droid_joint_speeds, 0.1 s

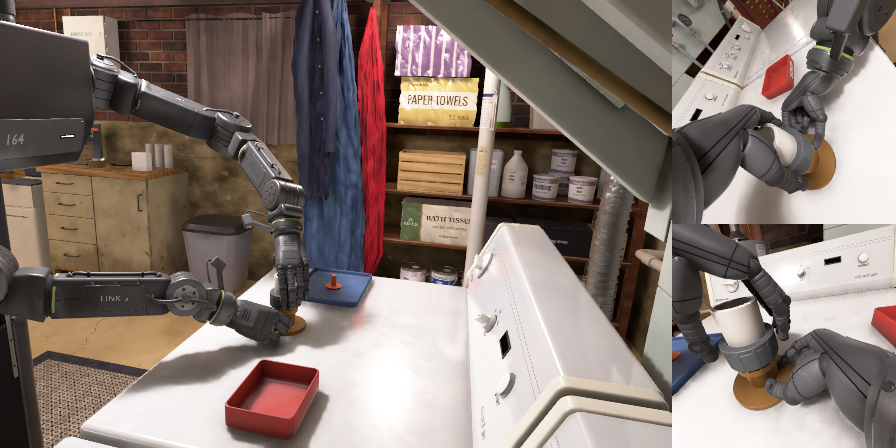R joints 10 -1 -34 74 -4 -23 73, 524 79 13, 23 75 -63, 96 -27 3, 11, tips 18 23 103, 16 55 103, 5 37 62, -8 34 54, -18 33 49. L joints 66 39 -96 83 90 -34 -28, 527 105 69, 0 2 -100, -41 91 2, 67, tips 12 0 105, 18 -79 105, 3 -79 106, -10 -79 102, -23 -80 90. Torso joints 919. Base. Camera 766 -728 424, -16 96 -23, 98 17 3

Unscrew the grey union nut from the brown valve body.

[0.00, 0.00, 0.00, 0.00, 0.00, 0.00, 0.00, 0.75, 0.000, 0.000, 0.000, 0.000, 0.000, 0.000, 0.000, 0.000, 0.000, 0.000, 0.000, 0.000, 0.000, 0.000, 0.000, -0.01, -0.59, 0.30, -1.13, 0.64, -1.48, -2.34, 0.19, -0.002, -0.019, 0.000, 0.000, 0.022, 0.000, 0.000, 0.015, 0.000, 0.000, 0.015, 0.000, -0.001, 0.015, 0.010, 0.000, 0.000, 0.000, 0.00]
